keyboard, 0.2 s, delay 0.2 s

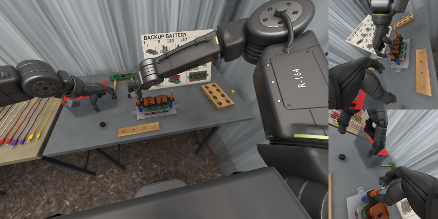R -127 386 368, -4 100 3, -75 -5 66, 21, tips 13 23 104, 20 56 105, 5 57 105, -8 34 55, -18 33 49. L -234 351 298, 0 100 0, -56 0 -83, 68, tips 12 1 104, 20 -80 106, 5 -80 105, -9 -34 55, -18 -33 50. Base. Camera 508, 0 80 61, 100 0 0

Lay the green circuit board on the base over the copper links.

R> d18 r35 s1 q1 x1 L> x1
